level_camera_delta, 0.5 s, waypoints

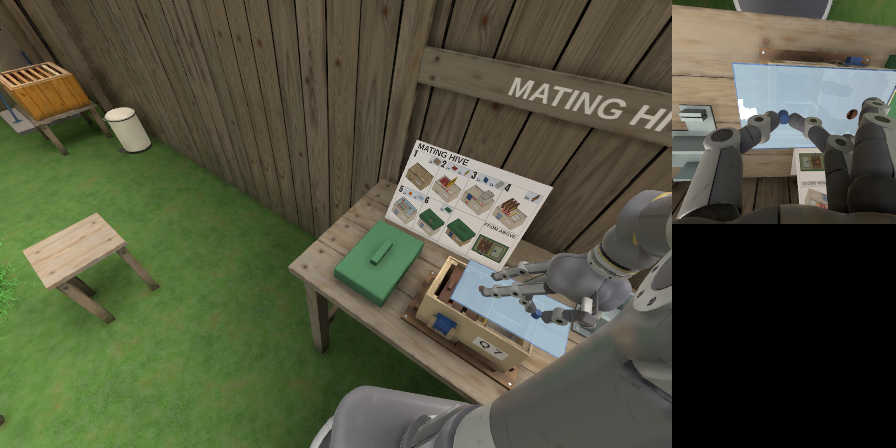R 435 555 269, -5 100 4, -79 -6 60, 10, tips 0 -18 175, 30 108 170, 0 15 177, -30 99 175. Base. Head 9 47. Camera 1566, 0 73 68, 100 0 0

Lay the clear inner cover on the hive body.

R470520532501501502490t500514494i500501500m500478489r500500500 E500499
